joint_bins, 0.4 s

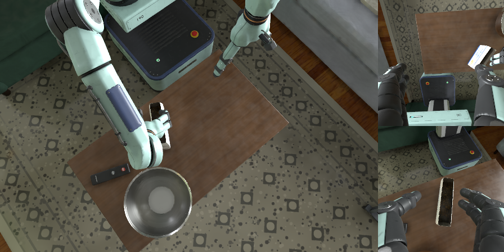R joints 22 52 1 66 -48 109 -113, 547 -412 221, -50 26 -83, 42 90 3, 90, tips 0 -58 177, 15 54 178, -15 54 178. L joints -46 52 -26 63 -26 93 89, 624 -76 426, 0 0 -100, 0 -100 0, 152, tips 0 92 177, 15 -91 178, -15 -91 178. Torso joints 281. Camera 836 -456 1114, -19 16 -97, 63 77 0

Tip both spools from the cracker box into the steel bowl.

125 160 121 81 117 174 111 144 128 128 128 128 128 128 128 128 128 128 128 128 128 128 128 128 255 128 128 128 128 128 128 128 128 128 128
